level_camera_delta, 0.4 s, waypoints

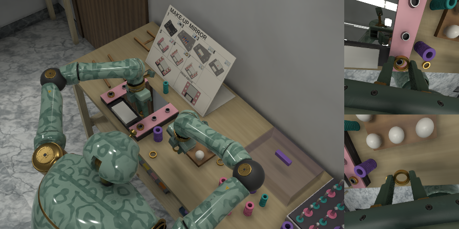R 22 1331 871, -14 97 19, 60 24 -76, 30. L -113 1333 1042, 14 97 -20, 60 -24 -76, 30. Base. Camera 1438, 0 79 61, 100 0 0

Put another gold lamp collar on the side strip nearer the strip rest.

R501500500500501500491 L495500512500500499492 B500500500
